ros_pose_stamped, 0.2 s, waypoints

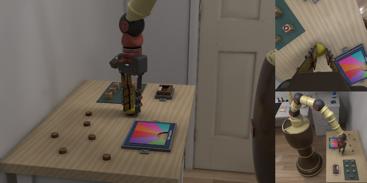R 565 -286 33, 0 -1 -100, -85 52 0, 28. Base. Camera 330 1019 533, 16 -93 -32, -99 -16 -1
pose: {position: {x: 0.5650, y: -0.2862, z: 0.0327}, orientation: {x: 0.489, y: -0.872, z: 0.002, w: 0.004}}
gripper: {position: 0.0279}
base: {forward: 0.0000, left: 0.0000, turn_left: 0.000}

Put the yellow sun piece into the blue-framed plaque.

pose: {position: {x: 0.5650, y: -0.2864, z: 0.0367}, orientation: {x: 0.489, y: -0.872, z: 0.002, w: 0.004}}
gripper: {position: 0.0250}
base: {forward: 0.0002, left: 0.0000, turn_left: 0.000}
